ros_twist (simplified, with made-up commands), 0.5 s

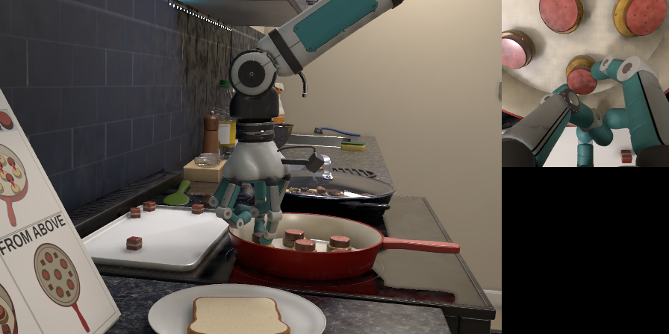R 689 41 39, -7 -2 -100, 94 35 -7, 39, tips 0 28 100, 22 -6 147, 16 22 108, -16 22 108, -21 -6 147. Base. Camera 562 963 282, 15 -98 -15, -99 -16 4

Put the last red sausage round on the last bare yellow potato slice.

twist: {linear: {x: -0.001, y: 0.000, z: -0.005}, angular: {x: 0.00, y: 0.00, z: 0.00}}
gripper: {position: 0.039}
thumb: {thumb_x: 0.000, thumb_y: 0.000, thumb_z: 0.000}
index: {index_x: 0.030, index_y: -0.006, index_z: 0.006}
middle: {middle_x: 0.000, middle_y: 0.000, middle_z: 0.000}
ring: {ring_x: 0.000, ring_y: 0.000, ring_z: 0.000}
little: {little_x: -0.031, little_y: -0.006, little_z: 0.006}
cmd_vel: {linear: {x: 0.000, y: 0.000}, angular: {z: 0.000}}
